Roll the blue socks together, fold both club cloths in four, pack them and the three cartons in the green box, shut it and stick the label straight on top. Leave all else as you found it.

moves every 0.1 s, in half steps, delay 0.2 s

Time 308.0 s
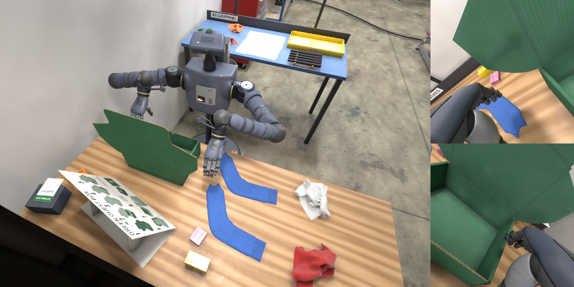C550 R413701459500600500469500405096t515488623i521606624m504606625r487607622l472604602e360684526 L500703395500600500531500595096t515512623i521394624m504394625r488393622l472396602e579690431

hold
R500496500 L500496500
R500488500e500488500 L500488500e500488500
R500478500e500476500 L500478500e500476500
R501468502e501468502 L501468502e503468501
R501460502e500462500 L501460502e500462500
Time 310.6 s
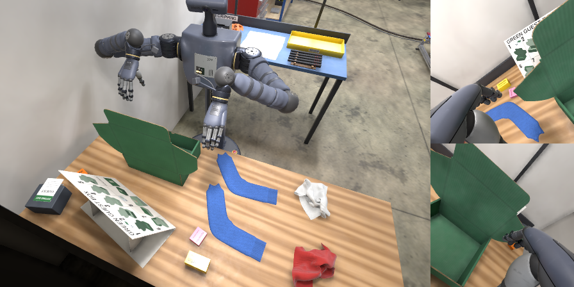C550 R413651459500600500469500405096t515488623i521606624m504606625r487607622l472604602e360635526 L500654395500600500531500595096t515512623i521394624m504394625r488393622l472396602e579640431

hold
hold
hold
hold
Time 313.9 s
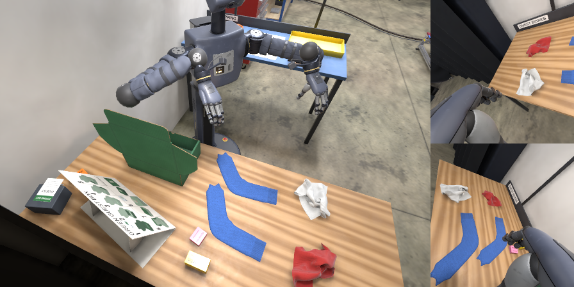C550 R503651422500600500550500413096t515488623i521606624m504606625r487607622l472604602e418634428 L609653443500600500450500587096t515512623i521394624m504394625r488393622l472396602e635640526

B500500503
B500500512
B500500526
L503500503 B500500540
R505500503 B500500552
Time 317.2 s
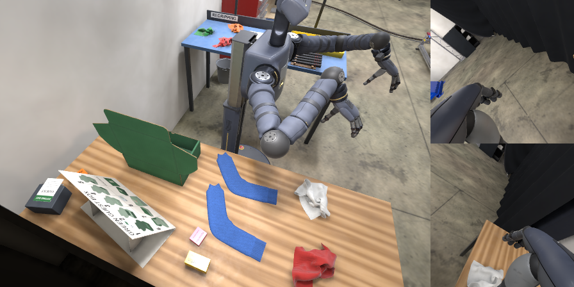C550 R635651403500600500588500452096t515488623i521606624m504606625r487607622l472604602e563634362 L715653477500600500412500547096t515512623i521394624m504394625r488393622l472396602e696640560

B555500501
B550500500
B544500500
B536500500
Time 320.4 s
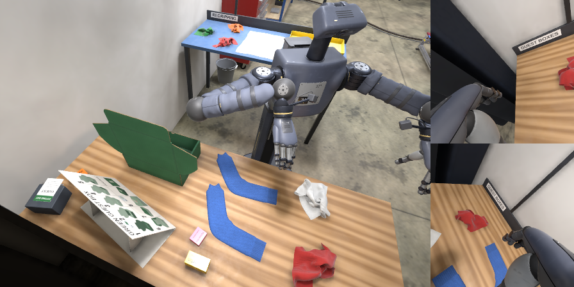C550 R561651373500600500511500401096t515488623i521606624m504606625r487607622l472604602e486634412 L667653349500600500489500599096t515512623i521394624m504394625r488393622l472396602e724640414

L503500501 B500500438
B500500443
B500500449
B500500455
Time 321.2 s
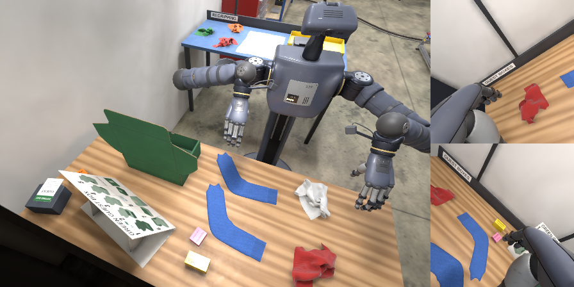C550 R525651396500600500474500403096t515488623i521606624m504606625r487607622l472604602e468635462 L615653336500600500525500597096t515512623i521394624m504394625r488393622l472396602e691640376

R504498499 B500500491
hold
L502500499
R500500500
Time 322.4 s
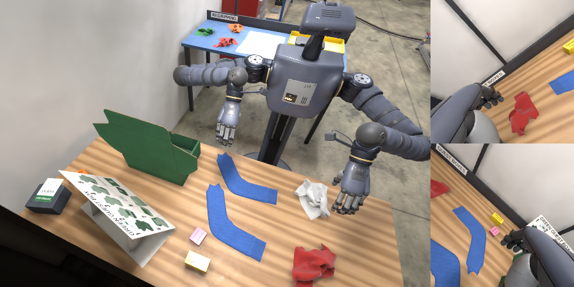C550 R519662397500600501476501403076t515501624i521591626m504593625r488593622l472595607e467639471 L600664333500600500532500595077t515500624i521409626m504407625r488407622l472405607e682645372

R487572479498488501500t500505500i500499500m500499500r500494500 L443572480498504501500t500495500i500501500m500501500r500506500
R487574479500488500500t501516499i500493500m500497500r500495500l500495500 L443570480498504501500t500484499i500507500m500503500r500505500l500505500
R486574477499490498500t500499500i500499500m500499500l500496500 L443570480498504501500t500496500i500503500m500504500r500503500l500504500e457526497
R484574478499490498500t501512499i500491499m500494499 L443570480499504503500t500489499i500508499m500506499e455522498
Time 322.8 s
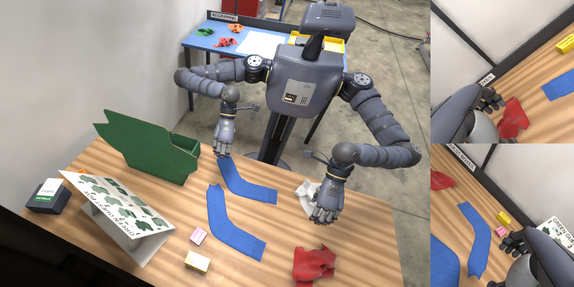C550 R516678392500600501485501401057t515513624i521584626m504585625r488582622l472585609e467645475 L587680329501600500535499594057t515488624i521416626m504415625r488417622l472415609e672652371

R485572480498488501500t499497500i500499500m500497500 L443570480501504502500t500504500i500501500m500503500
R487572479498488501500t500507500i500496500 L443570480500504500500m500501500
R486572477498490501500t499495500i500502500m500499500 L443570480498504501500
R484572478498490501500m500499500 L443572480498504501500i500499500
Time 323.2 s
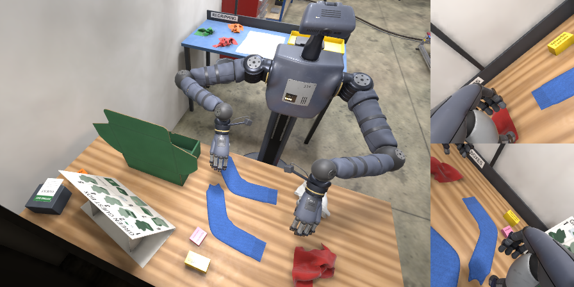C550 R513695387500600500493500400046t515518624i521578625m504580625r488580622l472582609e467649477 L575695324500600501538499593047t515483624i521422625m504420625r488420622l472418609e661658371

R487574479500488500500e504516492 L443570479498504501500
R486572477500488500500 L443570479498506501500
R486572477498490501500 L443570479
R487570479498490501500 L446568482499504503500
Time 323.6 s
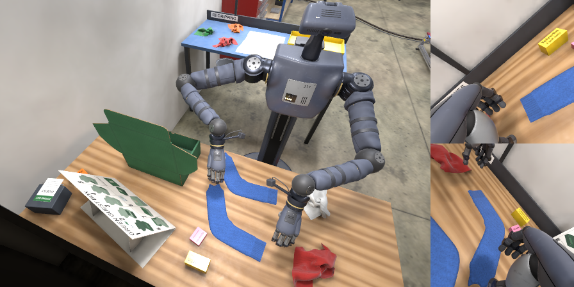C550 R510711381500600500502500400050t515515624i521579625m504580625r488580622l472582609e468654475 L562711320501600500541499591050t515486624i521421625m504421625r488420622l472418609e647664373

R489556485500492500500 L455554485
R492538488500494500500 L469538489498502501500
R496520495 L484518495
R500506500
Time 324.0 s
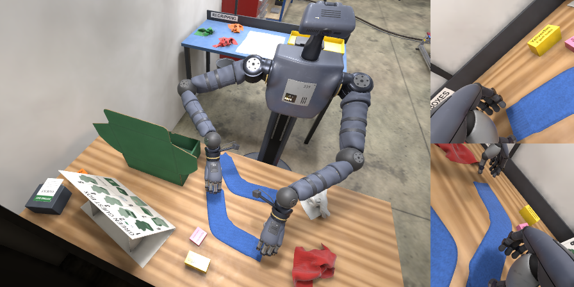C550 R507724378500600500509500400050t515514624i521579625m504580625r488580622l472582609e470659472 L552724316500600500544500590050t515486624i521421625m504421625r488420622l472418609e633667377

hold
R502498499 L502500499
hold
hold
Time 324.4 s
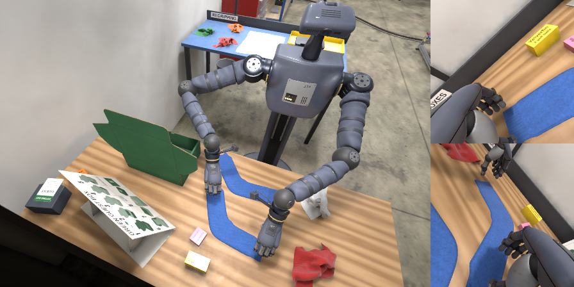C550 R507725378500600500509500400050t515514624i521579625m504580625r488580622l472582609e470659472 L551724316500600500544500590050t515486624i521421625m504421625r488420622l472418609e632667377

hold
L497498499
hold
L500500500
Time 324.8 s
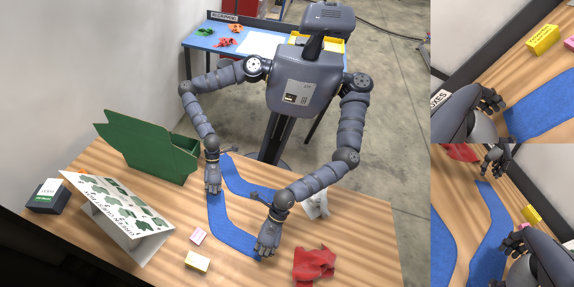C550 R507724377500600500509500400050t515514624i521579625m504580625r488580622l472582609e470659472 L551724316500600500544500590050t515486624i521421625m504421625r488420622l472418609e632667377

hold
hold
R500508500 L500506500
R500516500 L500516500
R500526500 L498526501
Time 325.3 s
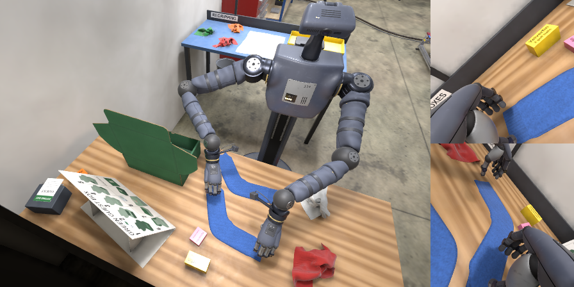C550 R507724377500600500509500400050t515514624i521579625m504580625r488580622l472582609e470659472 L551724316500600500544500590050t515486624i521421625m504421625r488420622l472418609e632667378

R499534498 L497534499
R499538498 L497536499
R502534499 L497536499
R502528499 L498528501
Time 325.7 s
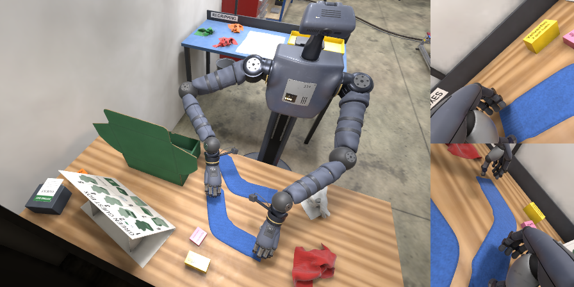C550 R507731377500600500509500400050t515514624i521579625m504580625r488580622l472582609e471662471 L551731316500600500544500590050t515486624i521421625m504421625r488420622l472418609e629670380

R502520499 L500520500
R500510500
hold
L500500500
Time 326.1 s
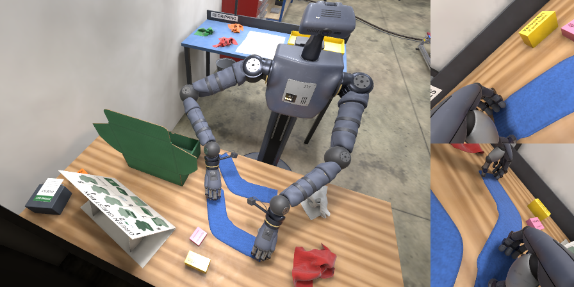C550 R507737377500600500509500400050t515514624i521579625m504580625r488580622l472582609e472664471 L550737316500600500544500590050t515486624i521421625m504421625r488420622l472418609e627671381

hold
R500500500
R500502500 L501502502e501492496
R500504500 L500504500e501490496
hold
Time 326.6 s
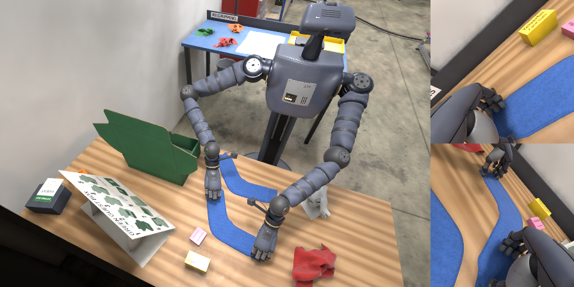C550 R507737377500600500509500400050t515514624i521579625m504580625r488580622l472582609e472664471 L550737315500600500544500590050t515486624i521421625m504421625r488420622l472418609e627671381

L500500500
hold
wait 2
R500504500 L500502500
L500504500
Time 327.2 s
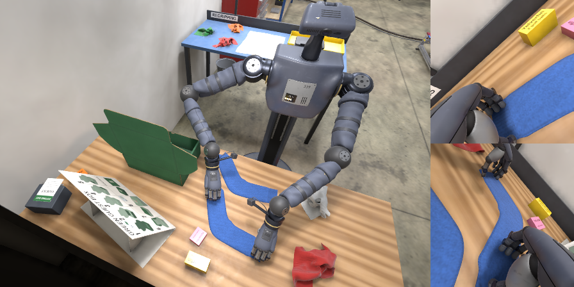C550 R507737377500600500509500400050t515514624i521579625m504579625r488580622l472582609e472665471 L550737316500600500544500590050t515486624i521421625m504421625r488420622l472418609e627670381

R500504500
hold
Le501494497
Rm500500501
Ri500501501
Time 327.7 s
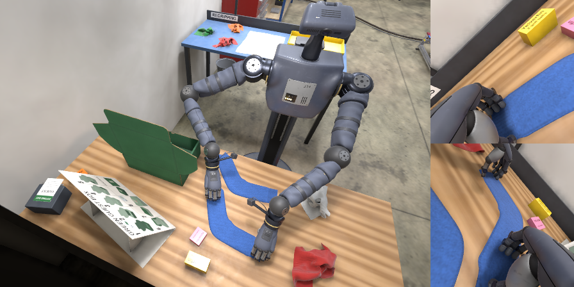C550 R507737377500600500509500400050t515514624i521579625m504579625r488580622l472582609e472665470 L550738316500600499544501590050t515486624i521421625m504421625r488420622l472418609e627669381

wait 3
Rm500501500
Rt500505501i500494500m500495500r500495500l500495500 Lt500495500i500505500m500505500r500505500l500505500
hold
Rt500505500i500494499m500495500r500495500l500495500 Li500505500r500505500l500505500
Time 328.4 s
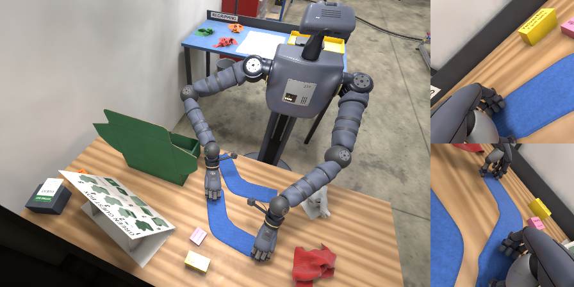C550 R507737377500600499509499400048t515515624i521578626m504579625r488579622l472581609e472665471 L550737316500600499544501590049t515485624i521421625m504421625r488421622l472419609e627669381

Rt500505500i500493500m500495500r500495500l500495500 Lt500496500i500505500m500505500r500505500l500505500
Rt500505500i500494500m500495500r500495500l500495500 Li500505500r500505500l500505500
Ri500495500m500495500r500495500l500495500 Lt500497500i500505500m500505500r500505500l500505500
Rt500505500i500493500m500495500r500495500l500495500 Lt500496500i500506500m500505500r500505500l500505500
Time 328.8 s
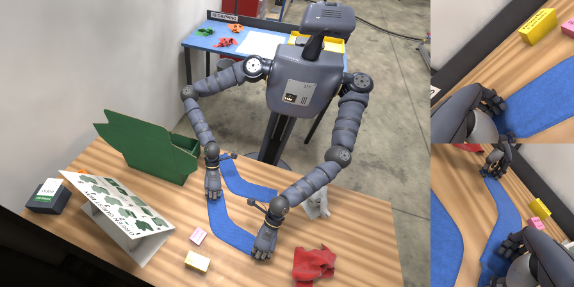C550 R507737377500600500509500400037t515520625i521572626m504573625r488573622l472575609e472665470 L550737316500600499544501590038t515480624i521427626m504427625r488427622l472425609e627669380

Rt500506500i500493500m500495500r500495500l500495500 Li500506500r500505500l500505500
Rt500506500i500494500m500495500r500495500l500495500 Lt500496500i500506500m500504500r500505500l500505500
Rt500506500i500492500m500495500r500495500l500495500 Lt500496500i500506500m500504500r500505500l500505500
Rt500506500i500493500m500495500r500495500l500495500 Lt499496500i500506500m500504500r500505500l500505500
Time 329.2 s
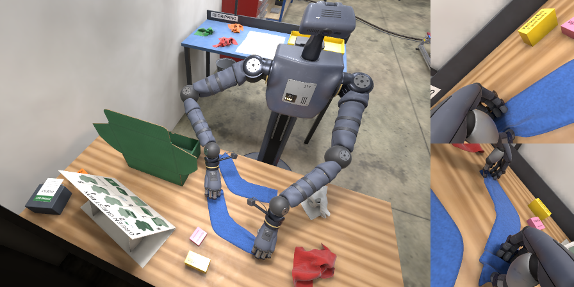C550 R507737377500600500509500400023t515527625i521564626m504566625r488566622l472568609e472665470 L550737316500600499544501590028t516476624i521434626m504433625r488434622l472432609e627669380

Rt500506500i500492500m500495500r500495500l501494500 Lt499496500i500506500m500504500r500505500l500505500
Rt500506500i500492499m500495500r500495500l501494500 Lt499496500i500506500m500504500r500505500l500505500
Rt500506500i500491499m500495500r500495500l500494500 Lt500495500i500506500m500504500r500505500l500506500
Rt500506500i500492499m500494500r500495500l500495500 Lt500495500i500506499m500504500r500505500l501506500
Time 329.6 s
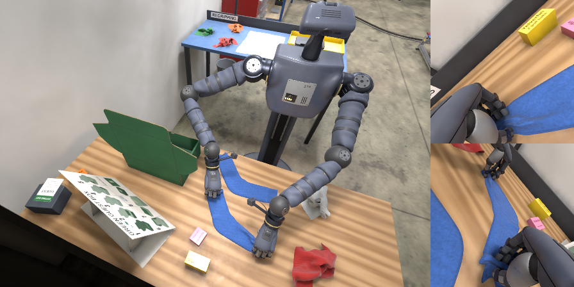C550 R507737376500600500509500400010t515533625i521557626m504561626r488560622l473561609e472665470 L550737316500600499544501590018t515472624i521440626m504438625r488440622l472438609e627669380

Rt500507499i500493498m500494499r500494500l500495500 Lt500495500i500507499m500504500r500505500l501506500
Rt500508499i500494498m500494499r500494500l500495500 Lt500495500i500506499m500504500r500505500l500506500
Rt500507499i500496499m500494500r500494500l500495500 Lt500495500i500505500m500504500r500505500l500505500
Rt500505499m500495500r500494500l500494500 Lt500494500i500505500m500504501r500506500l500505500
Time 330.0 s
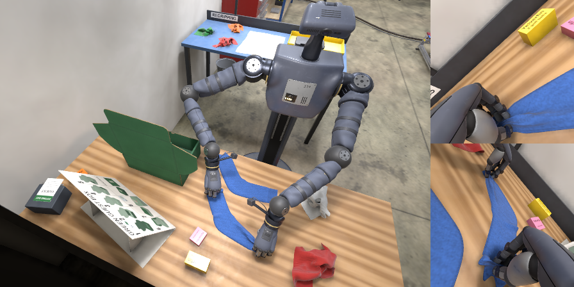C550 R507737377500600500509500400002t515536626i521551626m504555625r488554622l472555609e472665470 L550737316500600500544500590007t515467625i521447625m504443625r488446622l472446609e627669380

Rm500494499r500495500 Lt500493500i500505499m500505500r500506500
Rt500508498i499496499m500498499 Lt499492500m500505500
Rt502523492i498489496m500495497 Lt499496499m500506500l500501500
Rt504536484i498482492m501491495 Li500502499m500506499
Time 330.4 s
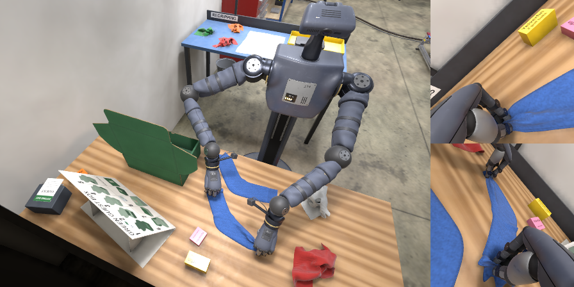C550 R507737377500600500509500400001t515536626i522551626m504552626r487548622l472549609e472665470 L550737316500600500544500590002t515465626i521450626m504447626r488452622l472450609e627669380

Rt505542478i498477489m501489494 Lt500489497i499504499m500502499
Lt502474492i499510496m500504497
Ri499477489 Lt504461483i498516492m501507495
Lt505457478i497522489m501510494
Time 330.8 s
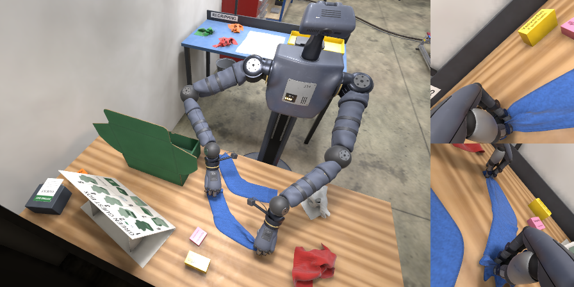C550 R507737377500600500509500400000t514538625i520552626m504553626r487547622l472549609e472665470 L550737316500600500544500590000t515465626i521450626m504449626r488453622l472451610e627669380

hold
hold
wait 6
R501498502 L502494499
R501486502 L503482501
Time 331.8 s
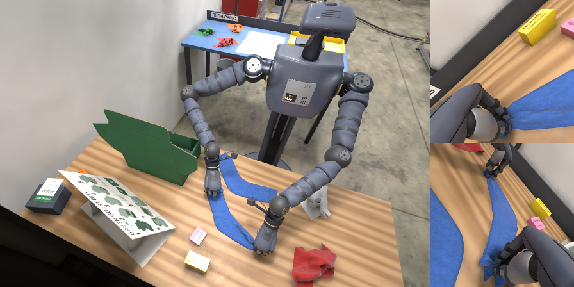C550 R507737377500600500509500400000t515538625i521552626m504553626r487547622l472549609e472665470 L550737316500600500544500590000t516463626i522449626m505449626r488453622l472451609e627669380

R501472502500498500500 L503466503500498500500
R501462504 L504454505
R504458505500498500500 L504450507500498500500
R503460503e492476502 L504450507
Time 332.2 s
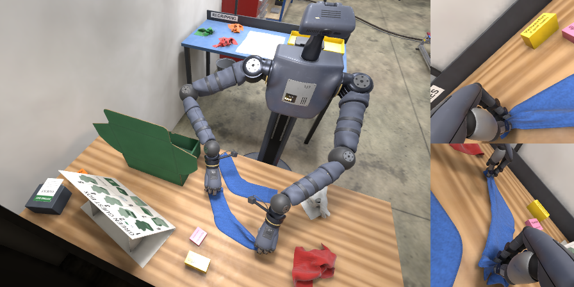C550 R507732377500600500510500400000t515539625i521552626m504552626r488547622l472549609e471663472 L551731317500600500543500590000t516463626i522448626m505449626r488453622l472451609e631667378

R503460501500498500500 L504452507500498500500
R503460503 L504454507
R504460505500498500500m501489494 L504454513500498500500
R502460506500496500500 L507454517500496500500e519480488
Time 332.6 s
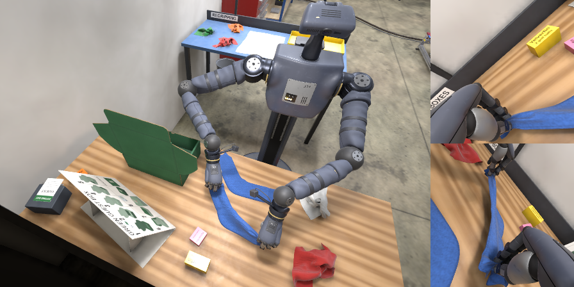C550 R508723378500600500511500401000t515540625i521552626m504552626r488547622l472549609e470658473 L552720318500600499541501591000t516463626i522448626m505449626r488453622l472451609e635664375

R503460510 L507458523502496499500e519480488
R504460513500496500500 L509462527502496499500
R504464518502494499500 L508464531500496500500
R504464518 L509464533500496500500
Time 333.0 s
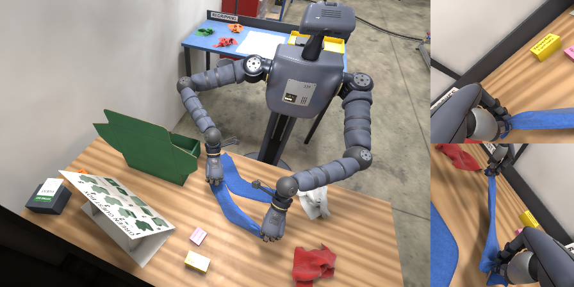C550 R509714380499600500513500401000t515540625i521552626m505552626r488547622l472549609e469654475 L553711323500600500539500592000t516463626i522448626m505449626r488453622l472451609e640660373

R505466522500496500500 L510472537502496499500
R506468525500494500500 L512478538502494499500
R503472528500494500500 L512484542500494500500
R502478533500494500500 L513492546500494500500
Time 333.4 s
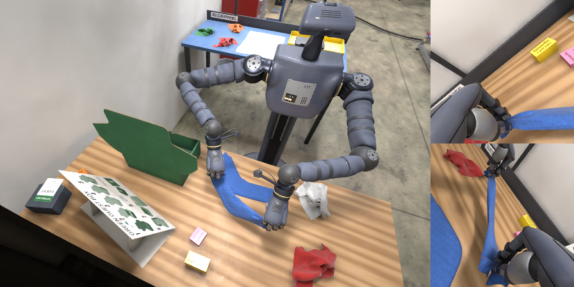C550 R510707385500600500517500402000t515540625i521552626m505552626r488547622l472549609e467651479 L556704331500600500535500594000t516463626i522449626m505449626r488453622l472451609e644659372

R502488537500494500500 L513498546e515502500
R500494540502494499500 L511500547502496499500e510500499
R501498542501494497500 L513500546502494499500
R500500540499494498500 L515500546500494500500
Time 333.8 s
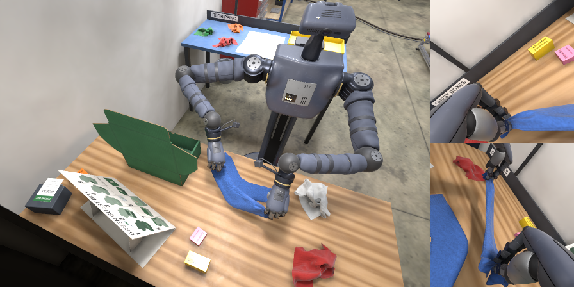C550 R510703392499600500521500402000t515540625i521552626m505552626r488547622l472549609e467647485 L558703340500600499532501595000t516463626i522449626m505449626r488453622l472451609e647660372

R500500540500494500500 L513500546500494500500
R500500540500494500500 L513500546502494499500
R500500534500494500500 L510500537
R501500523 L506500525499498498500
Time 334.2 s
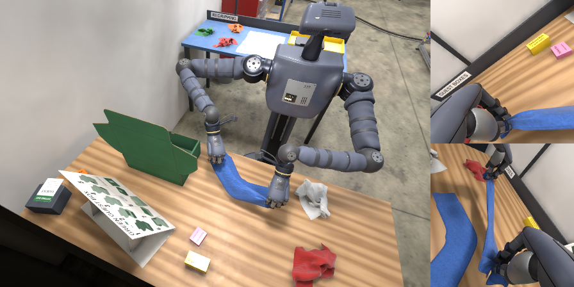C550 R510703402500600500526500404000t515540625i521552626m505552626r488547622l472549609e467642496 L561703351499600500527501596000t516462626i522448626m505449626r488453622l472451609e649662372

R501500510 L504502513
L501500504
hold
hold
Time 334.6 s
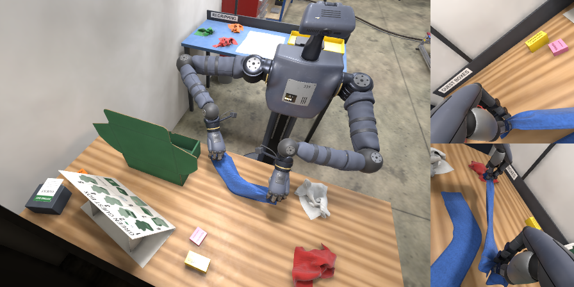C550 R510703405500600500528500404000t515540625i521552626m505552626r488547622l472549609e467640498 L562703355500600499526501597000t516462626i522448626m505449626r488453622l472451609e649663372

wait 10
L501500502
hold
hold
hold
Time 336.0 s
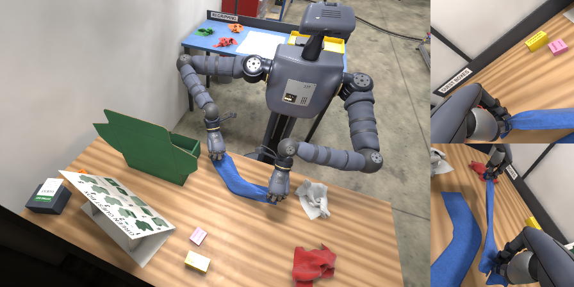C550 R510703405500600500528500404000t515540625i521552626m505552626r488547622l472549609e467640498 L562703355500600499526501597000t516462626i522448626m505449626r488453622l472451609e649663372

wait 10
R496506501 L496506501
R490516503 L494516502
R484524503500498500500 L491526505500498500500
R482530504 L490532507
R485534505500498500500 L492536509e494512506
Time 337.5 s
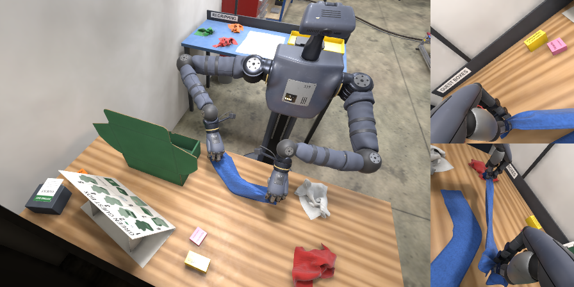C550 R508706405500600500528500404000t515540625i521552626m505552626r488547622l472549609e468640499 L561706356500600499525501597000t516462626i522448626m505449626r488453622l472451609e648665373

R490536507 L497536511e497512505
R499534511 L504534513e504518507
R507534515 L511534515e509520508
R511532515 L513532515e513516506
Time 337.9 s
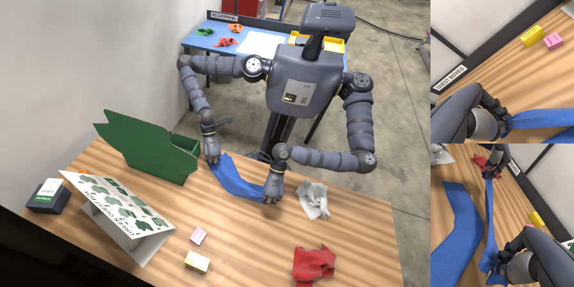C550 R506714407500600500529500404000t515540625i521552626m505552626r488547622l472549609e468641499 L560714358500600500525500597000t516462626i522448626m505449626r488453622l472451609e647668375

R516532518 L516532516e513516506
R516530518 L516530518e514516506
R517528520 L517528520
R519526521 L518528522
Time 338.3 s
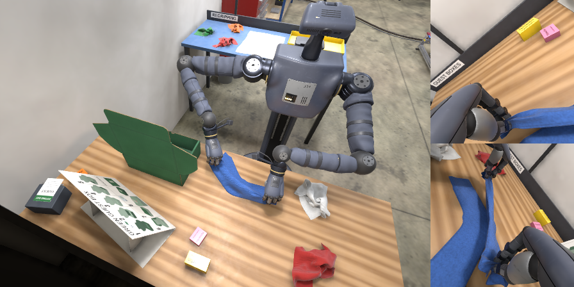C550 R508720410500600500529500404000t515540625i521552626m505552626r488547622l472549609e468642499 L563721361500600499525501597000t516462626i522448626m505449626r488453622l472451609e649671376

R519526521 L519526521
R520524523 L519524521
R520522523 L522522522
R521522525 L523520524
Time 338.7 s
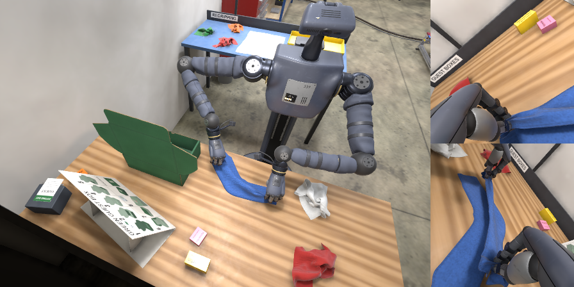C550 R512726415500600500529500404000t515540625i521552626m505552626r488547622l472549609e468643500 L567727366500600499525501597000t516462626i522448626m505449626r488453622l472451609e653675377

R523520524 L523520524
R523520526 L523520524
R523518526 L523518524e516506505
R519514519 L517514520
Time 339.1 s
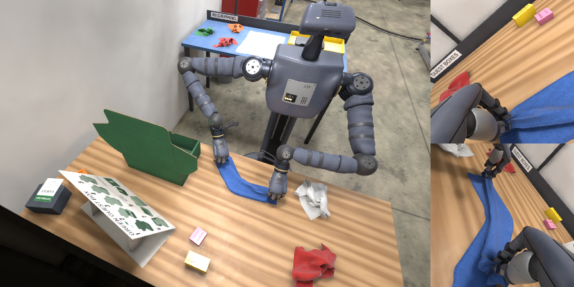C550 R518732421500600500529500404000t515540625i521552626m505552626r488547622l472549609e468645500 L572732372500600499525501597000t516462626i522448626m505449626r488453622l472451609e658679380

R513510513 L511510513
R507506508 L507506508502500499500
hold
hold
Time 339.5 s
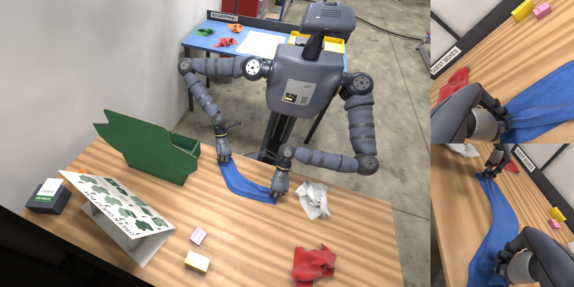C550 R521734424500600500529500404000t515540625i521552626m505552626r488547622l472549609e468645500 L575734375500600500525500597000t516462626i522448626m505449626r488453622l472451609e660679380

hold
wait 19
R501508502 L499510498
R499516504 L497518497
R499514504
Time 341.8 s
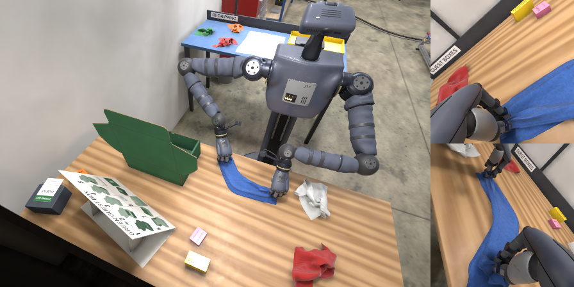C550 R521734424500600500529500404000t515540625i521552626m505552626r488547622l472549609e468645500 L575734375500600500525500597000t516462626i522448626m505449626r488453622l472451609e660679380

L500502500
hold
hold
hold
hold
